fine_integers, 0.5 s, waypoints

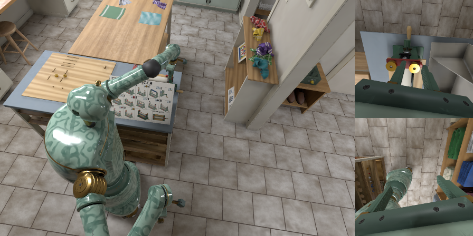R 341 -332 273, 0 0 -100, 0 -100 0, 110. L 485 522 206, 0 -2 -100, -41 -91 1, 39. Base. Camera 320 -474 1219, 14 53 -84, 99 -12 9
34135,-33158,27269,31374,-5,73,11000,48486,52171,20598,30579,-6524,91,3924,0,0,0

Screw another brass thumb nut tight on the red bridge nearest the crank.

34125,-33152,27268,31375,-4,72,11000,48517,52086,20489,29718,9752,-14,3976,0,3,1
